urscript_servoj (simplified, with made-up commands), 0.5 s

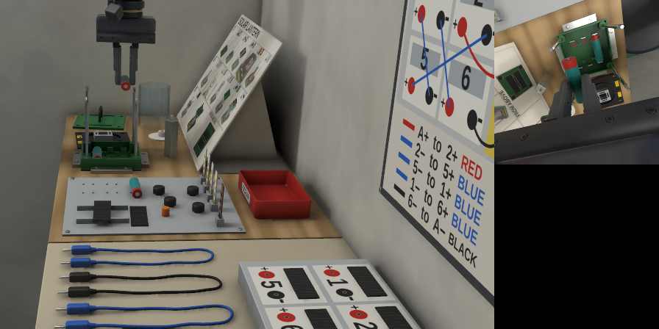R joints -4 28 96 -1 55 94, 467 28 972, 0 -1 -100, -100 -1 0, 17. Torso joints 520. Base. Camera 425 -1413 1283, 19 93 -31, 98 -18 7
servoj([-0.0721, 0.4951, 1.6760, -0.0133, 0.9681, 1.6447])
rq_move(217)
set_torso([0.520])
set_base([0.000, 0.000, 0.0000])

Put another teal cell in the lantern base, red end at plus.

servoj([-0.0746, 0.6794, 1.7304, -0.0051, 0.7309, 1.6432])
rq_move(255)
set_base([0.000, 0.000, -0.0001])
